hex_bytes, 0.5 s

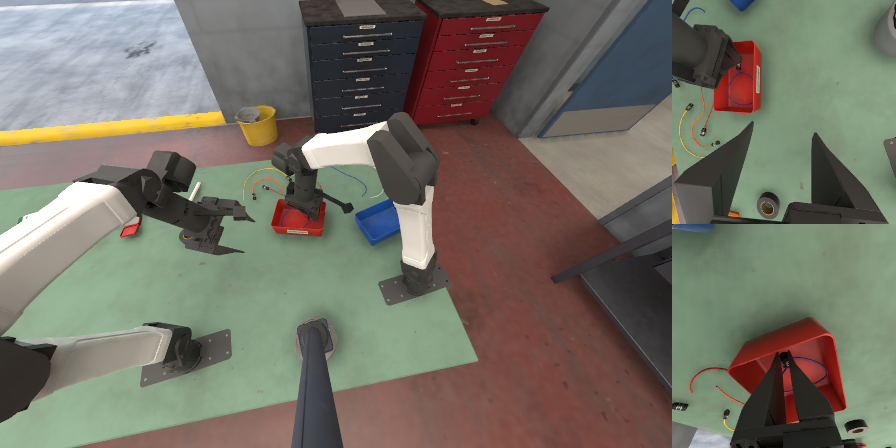R -63 597 431, -16 99 1, -26 -3 -96, 11. L -218 476 291, 36 91 21, -23 30 -93, 75. Camera 634, 0 83 56, 100 0 0

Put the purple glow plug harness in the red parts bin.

7FE7F389681583B834FE9800800800800800800000
